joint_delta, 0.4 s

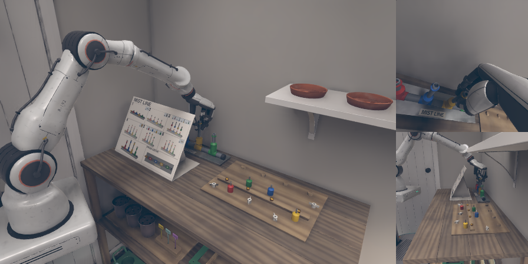R joints -17 32 84 -27 34 21, 774 207 150, 0 2 -100, 100 1 0, 4, tips 20 52 176, 34 77 178, 9 79 178, -15 61 80, -31 60 72. Torso joints 488. Base. Camera 110 -726 639, 52 74 -41, 82 -57 2

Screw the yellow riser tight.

R440550420234732870496t503515495i498493498m500493497r500500500l501500500 B500500500
